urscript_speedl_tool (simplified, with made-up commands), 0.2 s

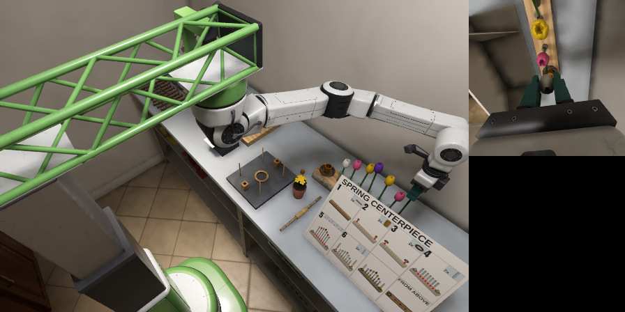R 526 814 497, -3 100 -1, 79 3 62, 28. Base. Camera 1057, -6 76 65, 100 8 0

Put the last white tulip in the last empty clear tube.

speedl(in_tool([-0.004, 0.004, 0.143, 0.00, 0.00, 0.00]), a=5)
rq_move(187)
set_base([0.000, 0.000, 0.00])
